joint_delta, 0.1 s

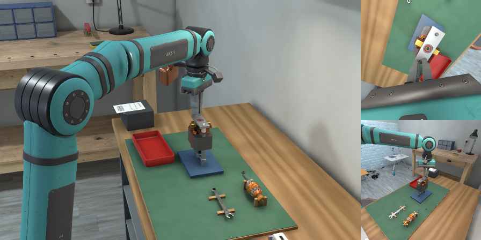R joints -44 8 87 0 85 -89, 555 473 192, 0 0 -100, -74 -67 0, 9. Camera 218 -686 728, 21 88 -43, 97 -24 -1

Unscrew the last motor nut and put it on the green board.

R501500498501504264491
